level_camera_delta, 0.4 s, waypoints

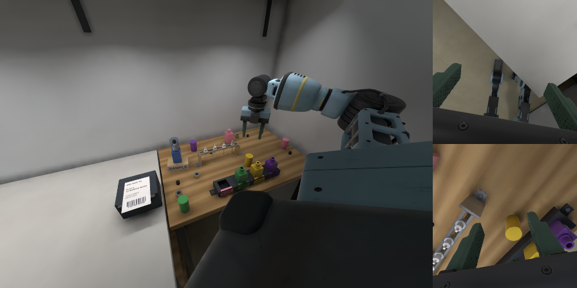R 158 330 552, 0 100 0, 96 0 -28, 58. L -329 184 -36, 0 100 0, 54 0 84, 110. Head -57 34. Camera 456, 0 57 82, 100 0 0

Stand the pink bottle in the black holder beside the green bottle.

R451508576500556500500 L500500500500500500500 E500500
